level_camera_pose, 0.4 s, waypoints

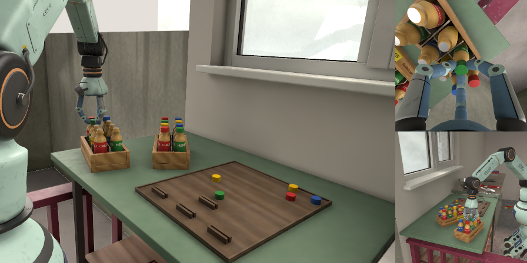R -342 244 996, 0 100 4, -79 -2 61, 20, tips 0 -18 146, 16 10 146, -14 8 146. Base. Camera 382, 1 26 97, 100 -6 0
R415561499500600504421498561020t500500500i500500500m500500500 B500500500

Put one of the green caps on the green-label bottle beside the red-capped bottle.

R415562499500600503421498561005t500503499i496498498m504498498 B499500500
